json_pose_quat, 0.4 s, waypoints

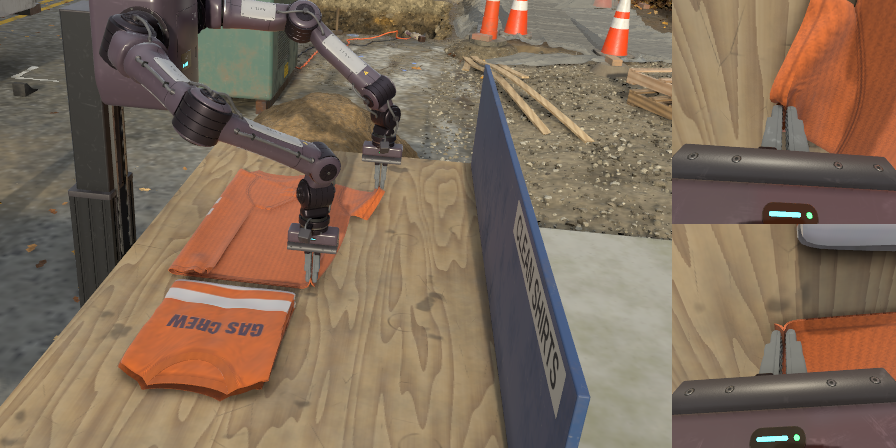R 494 -261 29, 0 0 -100, -100 0 0, 4. L 615 250 65, 0 0 -100, -100 1 0, 4. Base. Camera 677 -1734 867, -8 90 -43, 99 12 5
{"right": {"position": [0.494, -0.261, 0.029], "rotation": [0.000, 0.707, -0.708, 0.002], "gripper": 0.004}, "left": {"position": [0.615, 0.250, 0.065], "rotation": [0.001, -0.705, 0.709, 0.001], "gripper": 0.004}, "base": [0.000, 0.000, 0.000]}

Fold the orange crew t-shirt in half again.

{"right": {"position": [0.480, -0.261, 0.047], "rotation": [0.000, 0.707, -0.707, 0.002], "gripper": 0.000}, "left": {"position": [0.579, 0.250, 0.112], "rotation": [-0.001, -0.705, 0.710, 0.002], "gripper": 0.005}}
